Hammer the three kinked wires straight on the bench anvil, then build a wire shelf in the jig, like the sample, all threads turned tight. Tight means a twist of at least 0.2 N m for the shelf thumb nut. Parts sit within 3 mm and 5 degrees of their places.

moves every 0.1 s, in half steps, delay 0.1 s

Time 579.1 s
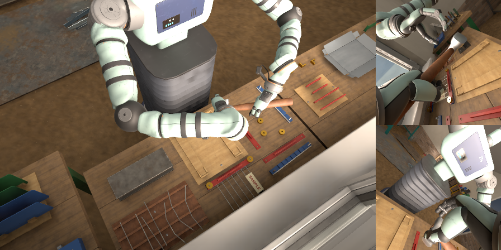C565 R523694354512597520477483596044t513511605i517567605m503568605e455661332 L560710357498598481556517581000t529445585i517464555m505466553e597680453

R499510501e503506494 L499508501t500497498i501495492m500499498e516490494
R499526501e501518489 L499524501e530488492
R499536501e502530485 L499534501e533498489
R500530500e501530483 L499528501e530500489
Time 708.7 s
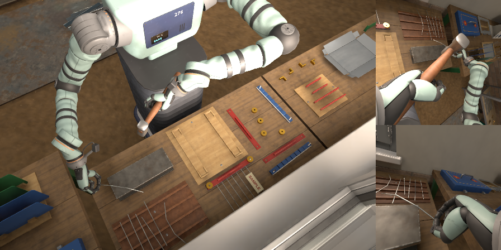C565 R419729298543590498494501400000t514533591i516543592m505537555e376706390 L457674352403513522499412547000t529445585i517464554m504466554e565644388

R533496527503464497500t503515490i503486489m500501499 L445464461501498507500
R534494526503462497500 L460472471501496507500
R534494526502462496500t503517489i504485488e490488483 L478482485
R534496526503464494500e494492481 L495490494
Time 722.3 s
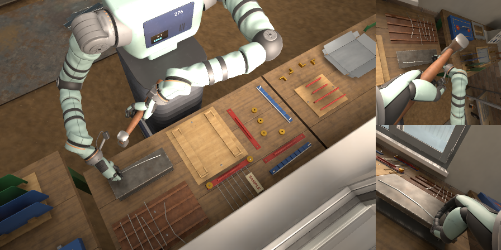C565 R433736308534594504547487412000t515533591i516543592m506538553e379708393 L447673344403515518497414551000t529445586i517465554m505466554e555643383

hold
hold
R503498503499502499500 L503494500488500475500
R504498502497502497500 L501518499480500454500m500501499
L500638497485500465500t500496497
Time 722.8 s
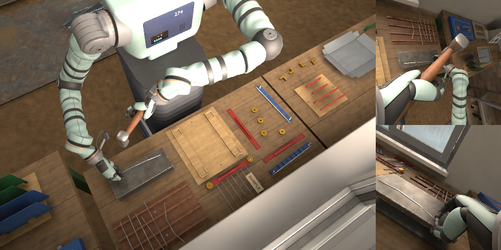C565 R433736308535594503546486412000t515533591i516543592m506538553e379708394 L448674344405527517487418555000t529445586i517465554m505466554e551635382

L500766497i501495493
L503818500
L504792507
R501498501498500504500 L501570510t499497498e488572522
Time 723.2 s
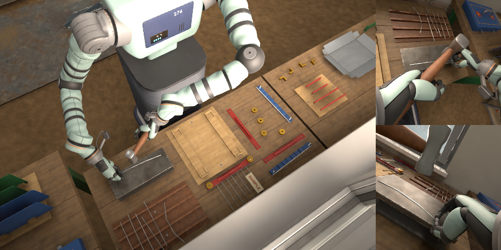C565 R433736308535594503546486412000t515533591i516543592m506538553e379708394 L448730343408536518480421558000t530445585i517464554m504467554e541674385

R501498504497500506500 L500320506e545406475
R501498504 L503194500e551306461
R500498503499500501500 L501180504m500499499
L497390508t499498499
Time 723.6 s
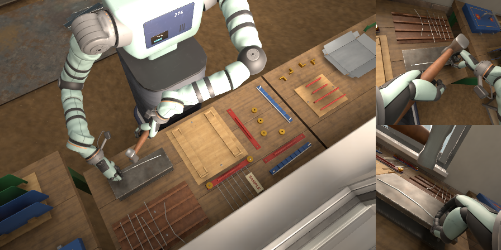C565 R434736308533594502546486412000t515533591i516543592m506538553e380708394 L448702343408537515478422558000t530445585i517464554m504467554e549653381

L497660506
L500796500t499498499
L500812503m501499499
R501498501499500501500 L501622507
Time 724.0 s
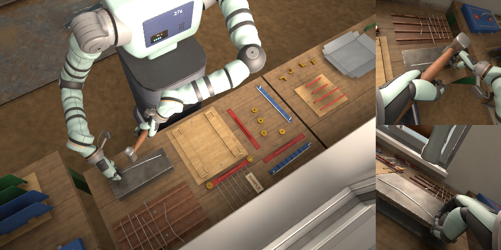C565 R433737308533594502546486412000t515533591i516543592m506538553e380708394 L448719343409537517479421558000t530445585i517464554m504466554e546664383

R501498504497500506500 L502358509e535408471
R501498504 L501214504506498516500t499498499m500499498e564328461
L493174507522500548500
L492252510523502549500i500496492
